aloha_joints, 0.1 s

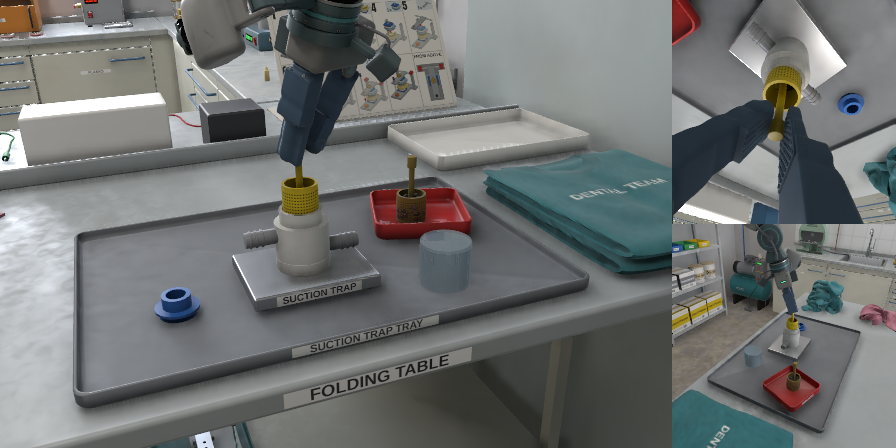R joints -11 42 90 2 28 -1, 712 136 169, 33 8 -94, -19 98 2, 11. Torso joints 323. Base. Camera 142 516 379, 73 -55 -40, -62 -79 -3
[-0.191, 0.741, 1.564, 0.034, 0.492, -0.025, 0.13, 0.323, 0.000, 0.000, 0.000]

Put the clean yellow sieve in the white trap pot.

[-0.191, 0.757, 1.564, 0.035, 0.476, -0.026, 0.01, 0.323, 0.000, 0.000, 0.000]
